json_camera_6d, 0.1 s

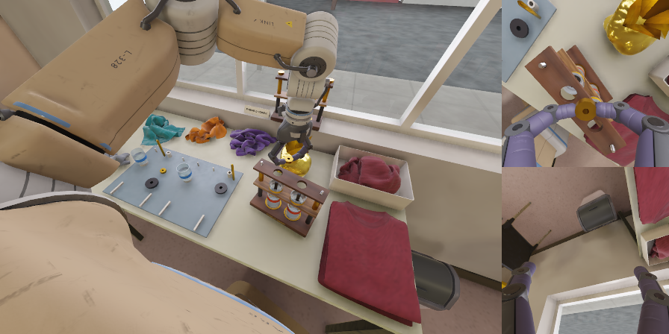R 603 156 202, 32 41 85, -63 -58 52, 126, tips 0 -74 146, 0 74 147. L 107 -14 550, 0 67 75, 93 -28 25, 18, tips 0 18 130, 0 -17 130. Base. Head 36 48. Camera 627, 0 -67 -74
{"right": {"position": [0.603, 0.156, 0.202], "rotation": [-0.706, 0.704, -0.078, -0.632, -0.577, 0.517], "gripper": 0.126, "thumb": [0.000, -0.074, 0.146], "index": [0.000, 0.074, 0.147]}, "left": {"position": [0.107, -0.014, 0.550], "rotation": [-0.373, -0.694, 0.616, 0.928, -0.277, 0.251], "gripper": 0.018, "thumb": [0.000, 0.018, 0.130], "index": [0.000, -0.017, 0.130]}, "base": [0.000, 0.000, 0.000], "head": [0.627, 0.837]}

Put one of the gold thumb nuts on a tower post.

{"right": {"position": [0.603, 0.156, 0.202], "rotation": [-0.706, 0.704, -0.078, -0.633, -0.577, 0.517], "gripper": 0.126, "thumb": [0.000, -0.074, 0.146], "index": [0.000, 0.074, 0.147]}, "left": {"position": [0.143, 0.017, 0.523], "rotation": [-0.266, -0.719, 0.642, 0.964, -0.201, 0.174], "gripper": 0.004, "thumb": [0.000, 0.011, 0.126], "index": [0.000, -0.004, 0.124]}, "base": [0.000, 0.000, 0.000], "head": [0.626, 0.837]}
